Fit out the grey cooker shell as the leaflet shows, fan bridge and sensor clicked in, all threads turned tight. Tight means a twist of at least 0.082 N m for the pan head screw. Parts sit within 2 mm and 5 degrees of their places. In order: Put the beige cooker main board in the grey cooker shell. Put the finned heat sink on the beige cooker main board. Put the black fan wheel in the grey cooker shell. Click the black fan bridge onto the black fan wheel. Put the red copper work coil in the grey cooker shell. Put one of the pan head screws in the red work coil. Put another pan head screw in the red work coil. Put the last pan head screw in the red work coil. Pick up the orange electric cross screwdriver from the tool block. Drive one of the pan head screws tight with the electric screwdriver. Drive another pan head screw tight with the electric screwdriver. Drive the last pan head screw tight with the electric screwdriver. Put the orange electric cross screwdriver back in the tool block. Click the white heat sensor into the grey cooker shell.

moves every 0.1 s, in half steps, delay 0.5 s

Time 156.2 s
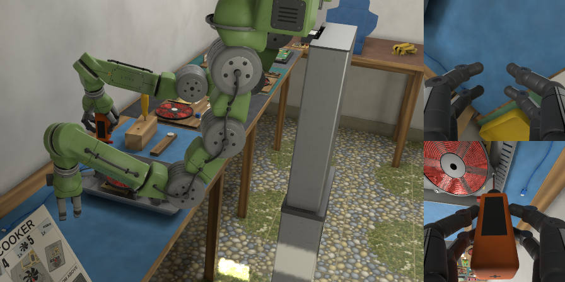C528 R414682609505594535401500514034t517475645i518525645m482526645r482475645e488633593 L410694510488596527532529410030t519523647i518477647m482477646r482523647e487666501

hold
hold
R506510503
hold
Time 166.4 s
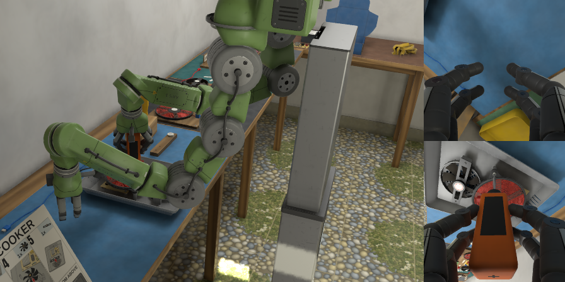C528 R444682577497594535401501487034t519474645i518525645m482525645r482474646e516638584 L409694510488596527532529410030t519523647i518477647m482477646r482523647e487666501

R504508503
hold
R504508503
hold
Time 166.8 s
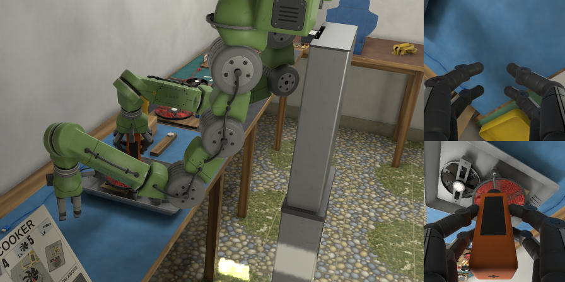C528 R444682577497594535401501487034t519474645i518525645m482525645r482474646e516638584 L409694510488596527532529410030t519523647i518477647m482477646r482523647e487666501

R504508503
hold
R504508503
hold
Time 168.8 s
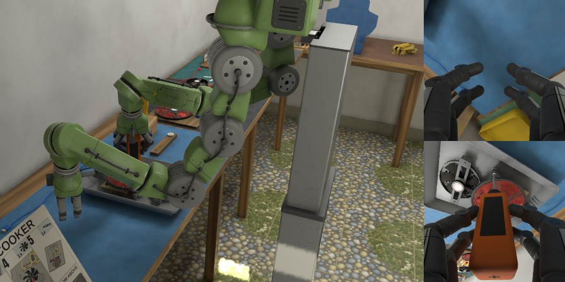C528 R444683577496594535401501486034t517474645i518525645m482526645r482475645e516639584 L409694510488596527532529410030t519523647i518477647m482477646r482523647e487666501

R505502504500488500500
R506496503
R504486503
R503476501
R503480501
hold
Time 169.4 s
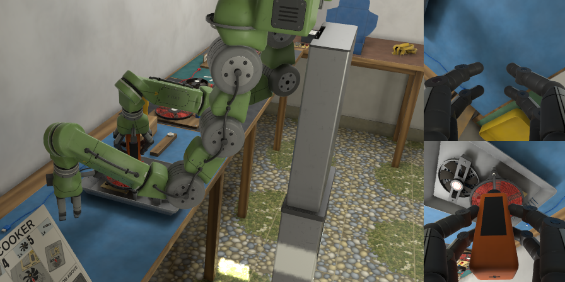C528 R444683577494594534402502478034t517474645i518525645m482526645r482475645e518639585 L409694510488596527532529410030t519523647i518477647m482477646r482523647e487666501

R504496500
hold
R503494501
R501474502
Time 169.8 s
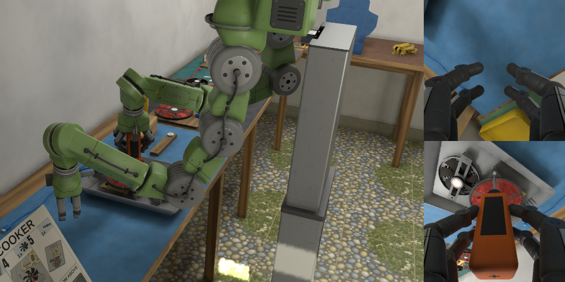C528 R444680577494594534403501478035t517474645i518525645m482526645r482475645e518638585 L409695510488596527532529410030t519523647i518477647m482477646r482523647e487666501

R501454511
R499456541501504502500
R496472579500510500500
R491486607500514500500e496494531
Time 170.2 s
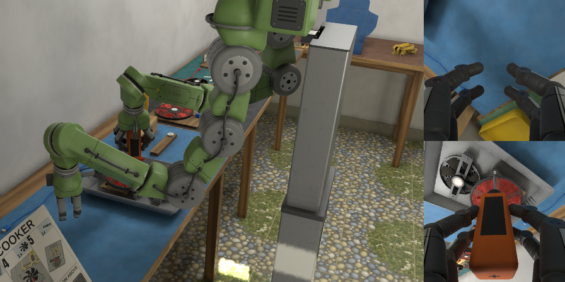C528 R444680577494594534403502478035t517474645i518525645m482526645r482475645e518637585 L409694510488596527532529410030t519523647i518477647m482477646r482523647e487666501

R488494619500516500500e493498533
R488496624502516499500e490500532
R490496623502516499500e484500533
R490496623501516502500e479500534
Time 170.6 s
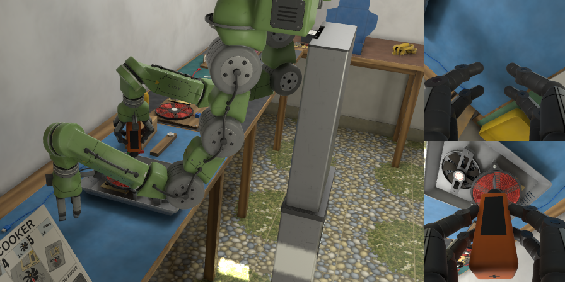C528 R444673583494594534402501480035t517474645i518525645m482526645r482475645e518634587 L409694510488596527532529410030t519523647i518477647m482477646r482523647e487666501

R490496623501516502500e474498536
R490496623503516501500e469496539
R487496622503516501500
R487496622501516502500
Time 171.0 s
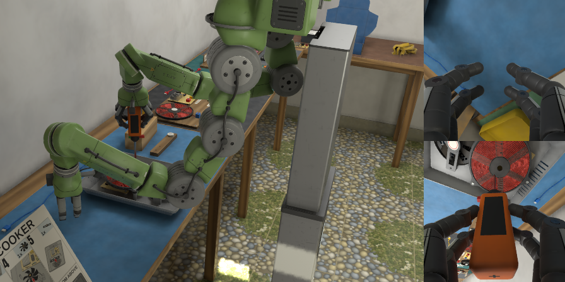C528 R441672608499594534400502491034t517474645i518525645m482526645r482475645e515633594 L409694511488596527532529410030t519523647i518477647m482477646r482523647e487666501

R488496624501514502500
R488496624503514501500
R488496619503514501500
R491494607501514502500
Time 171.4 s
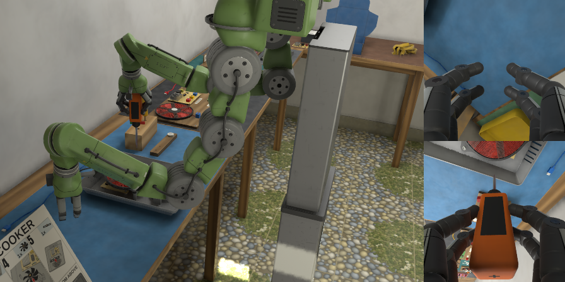C528 R438672635503594534400502503034t517474645i518525645m482526645r482475645e509633603 L409694510488596527532529410030t519523647i518477647m482477646r482523647e487666501

R493496590501512502500e467476549
R496504561501508502500
R497512533
R498508510
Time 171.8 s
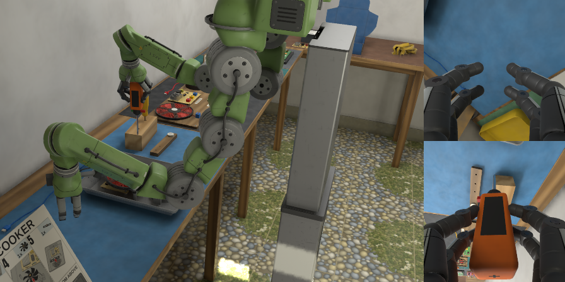C528 R435672661507594534401502515034t517474645i518525645m482526645r482475645e500631615 L409694511488596527532529410030t519523647i518477647m482477646r482523647e487666501

R500500500
hold
hold
hold
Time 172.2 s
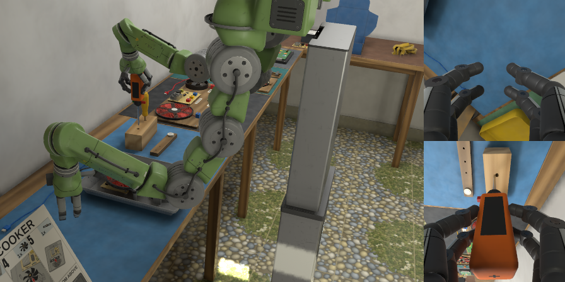C528 R434673678510594533403502523034t517474645i518525645m482526645r482475645e495628623 L409694511488596526532529410030t519523647i518477647m482477646r482523647e487666501

hold
hold
R501496497
hold
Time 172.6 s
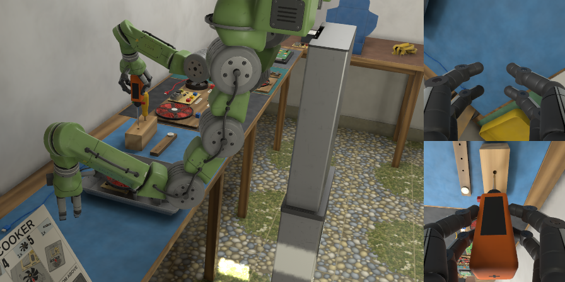C528 R434674679509594533403502522034t517474645i518525645m482526645r482475645e495628623 L409694511488596527532529410030t519523647i518477647m482477646r482523647e487666501

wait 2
R504504498501504502500
R506512499501506502500
R505518497
R504522498
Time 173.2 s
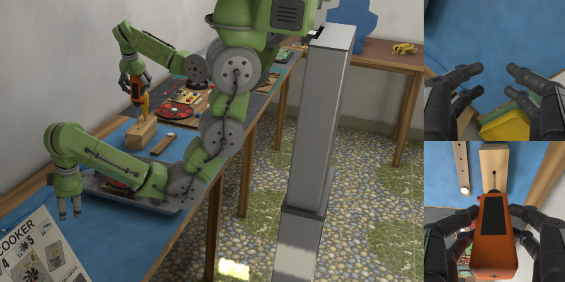C528 R433674679509594533403502522034t517474645i518525645m482526645r482475645e495628623 L409694511488596527532529410030t519523647i518477647m482477646r482523647e487666501

R502532499t501540479i499448468m499447465r499553463
R502540499
R502548499i499448467m499447464r499553462
R504550498
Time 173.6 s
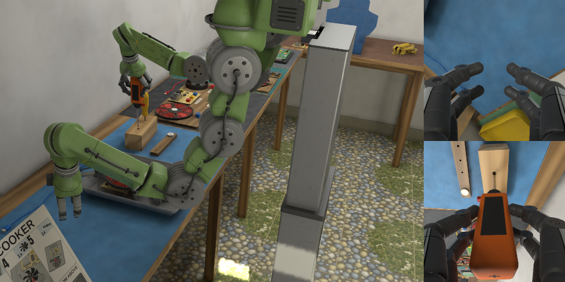C528 R434677679509594534403501525034t517474645i518525645m482526645r482475645e496630622 L409694511488596527532529410030t519523647i518477647m482477646r482523647e487666501

R504540498
R504526498
R502512499
hold
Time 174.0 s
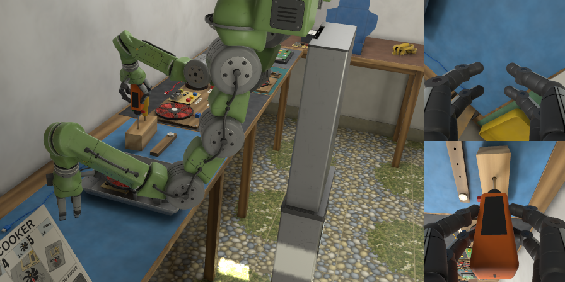C528 R433686679510594533403501525035t518475645i518525645m482526645r482475645e496634622 L409694511488596527532529410030t519523647i518477647m482477646r482523647e487666501

hold
hold
R502498499t500521492i499469488m499469487r499532486
Rt500500499i500499500m500499500r500501500
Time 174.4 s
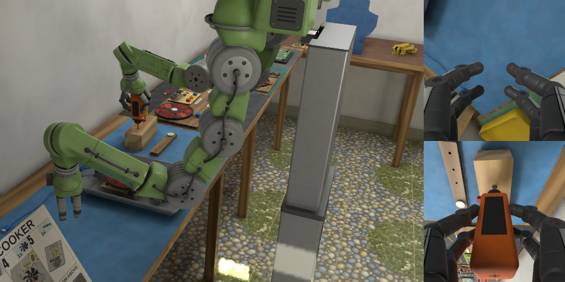C528 R434693679510594533403501525035t518475645i518525645m482526645r482475645e496637622 L409694511488596527532529410030t519523647i518477647m482477646r482523647e487666501

R504498498t500499500i500501500m500501500r500499500
Rt500499500i500501500m500501500r500499500
Rt500499500i500501500m500501500r500499500
Rt500498500i500501500m500501500r500499500
Rt500491500i500509500m500509500r500491500
Rt500489501i500512501m500511501r500487501
Rt500492501i500509501m500509501r500490501
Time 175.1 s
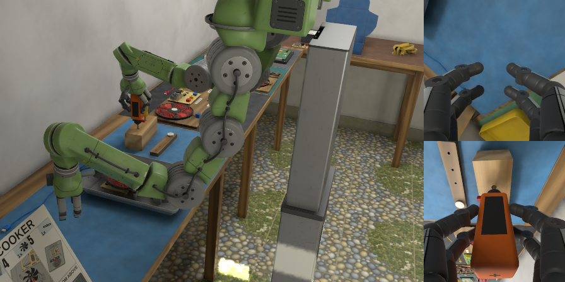C528 R434693679509594534403501525039t518472646i518528646m482528646r482473646e496637622 L409694511488596527532529410030t519523647i518477647m482477646r482523647e487666501

hold
Rt500499500i500501500r500499500
hold
hold
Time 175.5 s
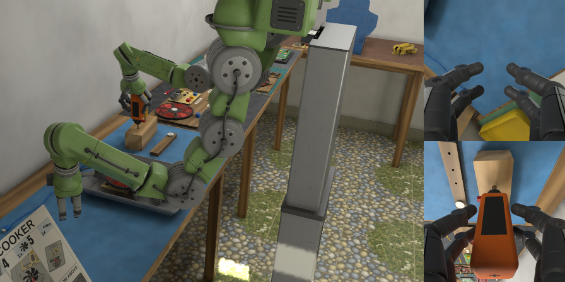C528 R434693679509594534403501525054t518465646i518535646m482534646r482466646e496637622 L409694511488596527532529410030t519523647i518477647m482477646r482523647e487666501

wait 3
R501488497
R499470489
R498450483
R497436477
R496428475
R496424475e492460493
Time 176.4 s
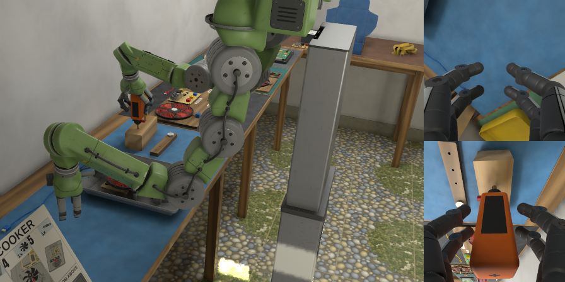C528 R434693679510594534403501525062t518461646i518539647m482539647r482461647e496637622 L409694511488596527532529410030t519523647i518477647m482477646r482523647e487666501

R497432477e490460494 Le500496500
R498450483e491470496
R500470491
R500484496
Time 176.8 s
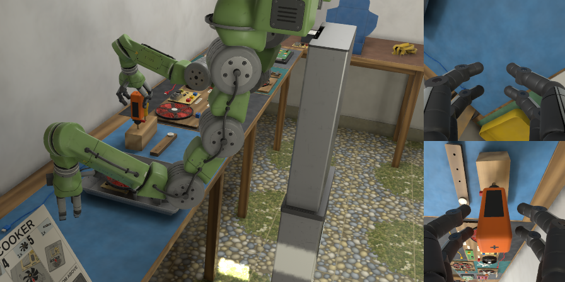C528 R432682675509594534403500525062t518461646i518539647m482539647r482461647e496632620 L409694511488596527532529410030t519523647i518477647m482477646r482523647e487666501

hold
hold
hold
Rt500498500i500502500m500502500r500498500
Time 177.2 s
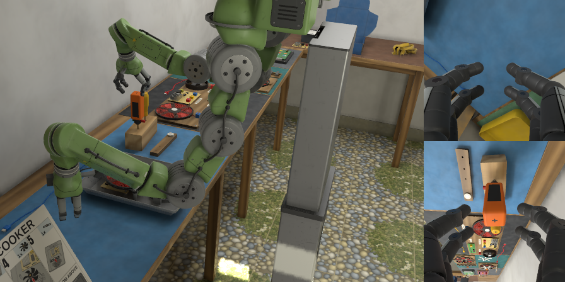C528 R431669671509594534403501525062t518461646i518539647m482539647r482461647e495626619 L410695511488596527532529410030t519523647i518477647m482477646r482523647e487665501

Rt500490502i500510502m500511502r500490502
Rt500477503i500523502m500523502r500478502
Rt500472501i500530500m500530500r500470500
Rt500476498i500526498m500525498r500475498
Rt500486497
hold
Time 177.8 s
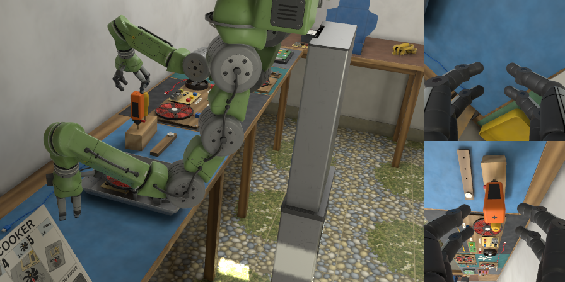C528 R431668671509594534403501525064t518460647i518540647m482539647r482460647e495626619 L409694511488596527532529410030t519523647i518477647m482477646r482523647e487665501

hold
Rm500501500
Rr500499500
R512508501498504501500t500509500i500494500m500494500r500505500
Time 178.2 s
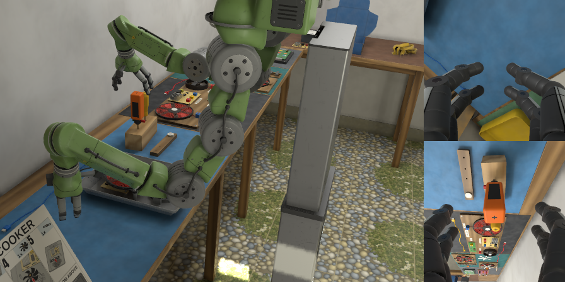C528 R431668671509594534403501525125t518430648i518571648m482570647r482430648e495626619 L409694511488596527532529410030t519523647i518477647m482477646r482523647e487665501

R529522498495508503500t500513500i500489500m500488500r500511500
R548540497491514505500t500512500i500489500m500489500r500511500
R564556498489520506500t500508499i500490499m500489499r500510499
R576568498487526505500t500506500i500490499m500489499r500510499
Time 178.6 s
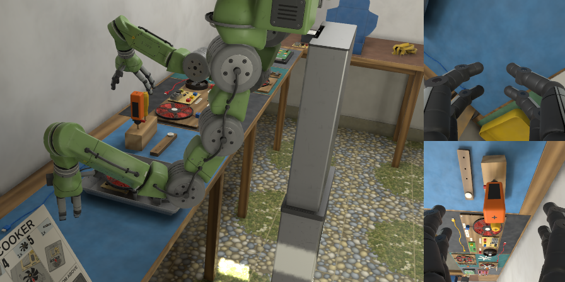C528 R431668671509594534403501525126t518426646i518574647m482574647r482427647e495626619 L409694511488596527532529410030t519523647i518477647m482477646r482523647e487665501

R585576498487528505500t500505500i500490500m500489500r500511500
R595596504481530503500t500505500i500488500m500495503r500512500
R594602523481530503500t500506500i500488499r500512498
R579580547483530507500t500507500i500489496r500512494
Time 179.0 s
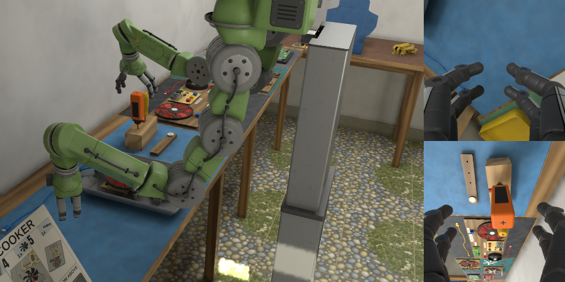C528 R438675670510595528405500532108t518439647i518563647m482562647r482437647e502632619 L409695511488596527532529410030t519523647i518477647m482477646r482523647e487665501

R570576560484532508500t500506500i500488490r500511491
R551564579488532511500t500506500i500487485r500500502
R529552598488530511500t500507498i500499502
R511544594489524510500t500508495
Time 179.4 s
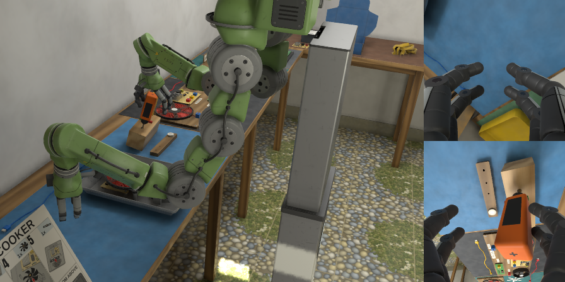C528 R456691670509598517414499551089t518446646i518550647m482559646r482450647e515644618 L410695510488596527532529410030t519523647i518477647m482477646r482523647e487665501

R503552566495516507500t500507493
R502554533499508503500t500507491
R501546511501502502500t500510489
R502532499t500510492r500502501
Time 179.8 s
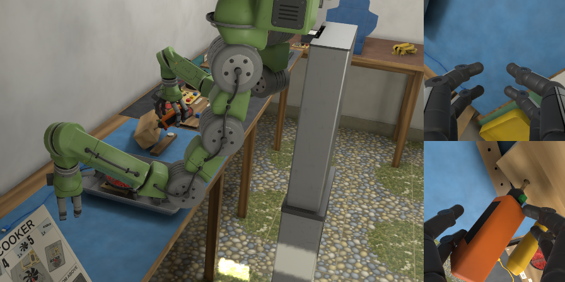C528 R469707684504600504428500570068t518453646i518537636m482561647r482453643e518648628 L410694510488596527532529410030t519523647i518477647m482477646r482523647e487665501

Rt500507495r500504502
Rt500503498r500506502
Rr500505502
hold
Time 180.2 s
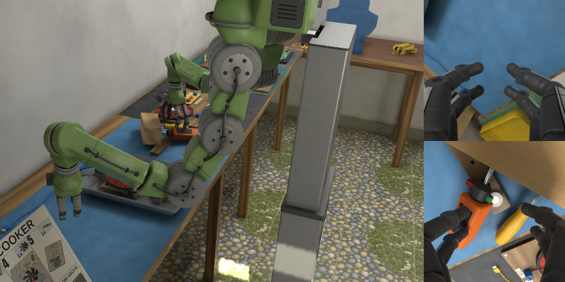C528 R469717697500600499437501577064t518463638i518543645m482561647r482448645e515646637 L409694511488596526532529410030t519523647i518477647m482477646r482523647e487665501

R504518498t500504504i500486499m500486502r500519503
Rt500512504i500462490m500457498r500547496
Rt500524497i500445475m500434485r500568482
Rt500525490i500453470m500438478r500572474
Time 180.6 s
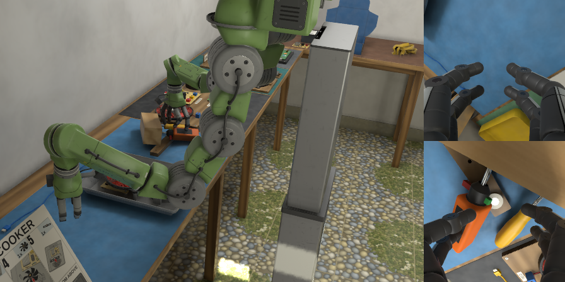C528 R469719697502600499437502578057t518471631i518543645m482561647r482443644e514646638 L410694510488596527532529410030t519523647i518477647m482477646r482523647e487665501

Rt500519484i500479469m500459477r500564464
Rt500512483i500492482m500485489r500543459
Rt500507490i500497490m500499488r500517474
Rt500487506i500523508m500523498r500485498
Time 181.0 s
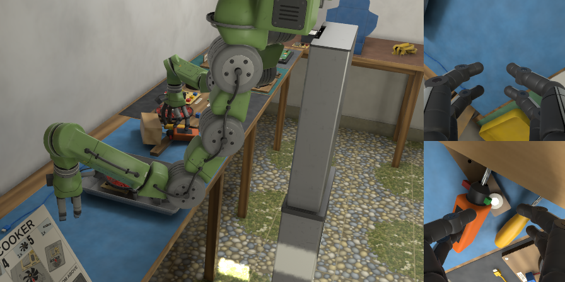C528 R470718696502600498437503578030t518475633i518521641m482537648r482448646e514646637 L410694510488596527532529410030t519523647i518477647m482477646r482523647e487665501

Rt500485508i500523509m500526501r500484501
Rt500484509r500483504
Rt500485508i500511503m500511502
Rt500485508r500497501
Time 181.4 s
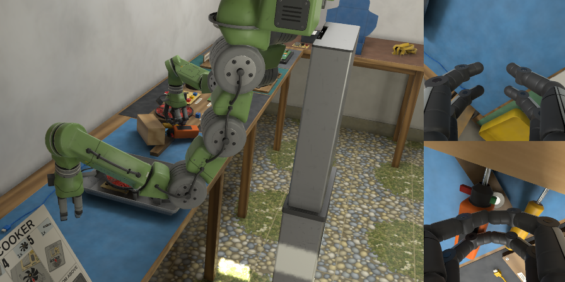C528 R469721697501600499436502577000t518490623i518502622m482500631r482490631e515647637 L410694511488596527532529410030t519523647i518477647m482477646r482523647e487665501

Rt500486507
Rt500487505
R509528495t500490503
R509552495504498503500
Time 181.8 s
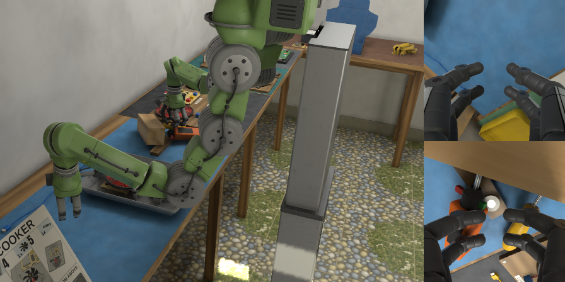C528 R468720697500600499437500577026t518481627i518523630m482523630r482476630e515647637 L409694510488596527532529410030t519523647i518477647m482477646r482523647e487665501

R511572494
R515586490t500494506
R517582489t500493508
R500508509498500501500t499495508r500497505
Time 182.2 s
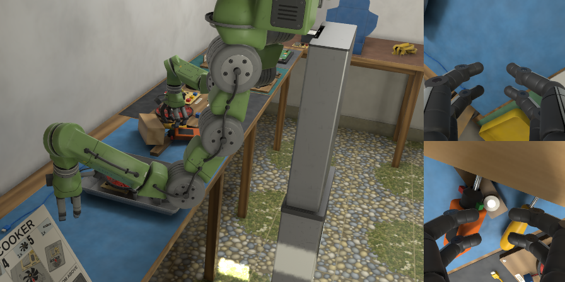C528 R468719697499600499437500578035t519474630i518525630m482525631r482474630e514646637 L409695510488596527532529410030t519523647i518477647m482477646r482523647e487665501

R498508510498500501500t499496508r500496507
R497512511t499497505
Rr500499500
Rt500504502r500501499
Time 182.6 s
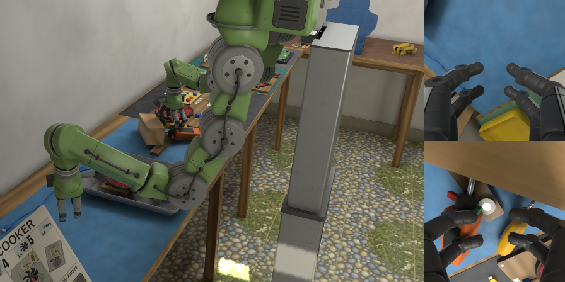C528 R466722698499600500437499578036t519473627i518525630m482525631r482477626e512645641 L410694509488595527532530410030t519523647i518477647m482477646r482523647e487665501

Rt500505502
R504504498t500504501
R504492498t500504500
R502476499
